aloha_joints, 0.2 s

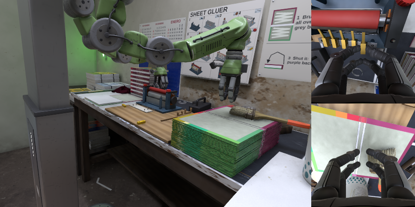R joints 28 -15 80 48 118 150 78, 448 -393 1037, 0 -1 -100, 98 22 0, 14, tips 18 -15 147, 18 15 147, -18 15 146, -18 -15 146. L joints 4 28 26 48 143 130 43, 618 195 962, -1 -17 -99, -3 99 -17, 6, tips 18 11 146, 18 -12 146, -18 -6 144, -18 5 144. Torso joints 812. Base. Camera -251 -766 1185, 63 74 -25, 77 -64 5
[0.066, 0.495, 0.448, 0.840, 2.492, 2.266, 0.752, 0.05, 0.018, 0.011, 0.146, 0.018, -0.012, 0.146, -0.018, -0.006, 0.144, -0.018, 0.005, 0.144, 0.491, -0.262, 1.401, 0.842, 2.062, 2.614, 1.354, 0.11, 0.018, -0.015, 0.147, 0.018, 0.015, 0.147, -0.018, 0.015, 0.146, -0.018, -0.015, 0.146, 0.812, 0.000, 0.000, 0.000]

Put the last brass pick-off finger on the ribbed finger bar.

[0.071, 0.523, 0.412, 0.813, 2.523, 2.233, 0.750, 0.00, 0.018, -0.002, 0.140, 0.018, 0.008, 0.137, -0.018, 0.008, 0.137, -0.018, -0.009, 0.137, 0.491, -0.262, 1.401, 0.842, 2.062, 2.614, 1.354, 0.11, 0.018, -0.015, 0.146, 0.018, 0.015, 0.147, -0.018, 0.015, 0.147, -0.018, -0.015, 0.147, 0.812, 0.000, 0.000, 0.000]
